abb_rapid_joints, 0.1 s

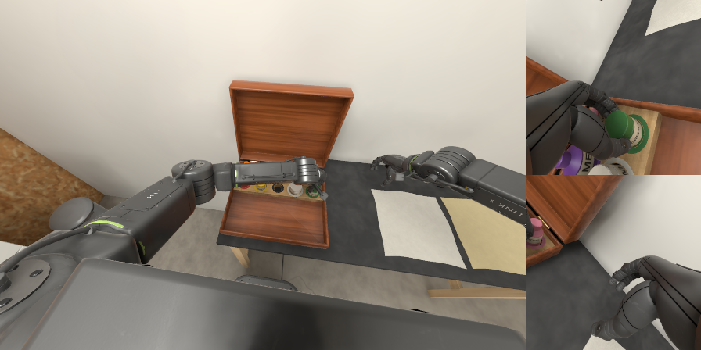R joints 76 76 -93 111 -122 43 -142, 509 -329 995, 0 0 -100, 98 19 0, 53, tips 12 6 105, 20 72 106, 5 72 105, -8 34 56, -18 33 50. L joints 57 5 -86 81 32 -58 45, 493 -138 902, 0 0 -100, -77 63 0, 31, tips 13 -17 104, 20 -62 106, 6 -60 105, -8 -36 47, -18 -35 43. Torso joints 820. Base. Head 8 55. Camera 125 8 1479, 56 8 -82, 14 -99 0
T_ROB_R: MoveAbsJ [75.6,75.7,-93.3,110.7,-122.1,43.0,-142.4], vmax, fine, tool0;
T_ROB_R: g_MoveTo 53.3;
T_ROB_R: Set_thumb [12.5,6.3,104.9];
T_ROB_R: Set_index [20.1,72.2,105.6];
T_ROB_R: Set_middle [5.0,72.2,104.9];
T_ROB_R: Set_ring [-8.0,33.6,55.6];
T_ROB_R: Set_little [-18.2,33.0,49.6];
T_ROB_L: MoveAbsJ [57.3,5.2,-85.7,81.4,32.4,-57.8,44.9], vmax, fine, tool0;
T_ROB_L: g_MoveTo 31.2;
T_ROB_L: Set_thumb [12.7,-17.2,104.2];
T_ROB_L: Set_index [19.7,-61.6,105.8];
T_ROB_L: Set_middle [5.6,-60.4,105.3];
T_ROB_L: Set_ring [-8.3,-35.7,46.6];
T_ROB_L: Set_little [-18.2,-34.8,42.6];
Set_torso [820.3];
Set_base [0.0,0.0,0.0];
Set_head [8.1,55.1];

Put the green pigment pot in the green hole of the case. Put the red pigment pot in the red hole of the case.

T_ROB_R: g_MoveTo 54.0;
T_ROB_R: Set_index [20.1,72.4,105.6];
T_ROB_R: Set_middle [5.0,71.7,104.9];
T_ROB_R: Set_little [-18.1,33.1,49.3];
T_ROB_L: MoveAbsJ [56.8,5.1,-85.9,80.8,32.0,-57.1,44.8], vmax, fine, tool0;
T_ROB_L: g_MoveTo 16.8;
T_ROB_L: Set_thumb [14.8,-35.4,100.2];
T_ROB_L: Set_index [18.5,-51.4,103.9];
T_ROB_L: Set_middle [5.4,-51.6,102.5];
T_ROB_L: Set_ring [-8.4,-35.9,46.3];
T_ROB_L: Set_little [-17.9,-34.8,42.6];
Set_base [0.0,0.1,0.0];
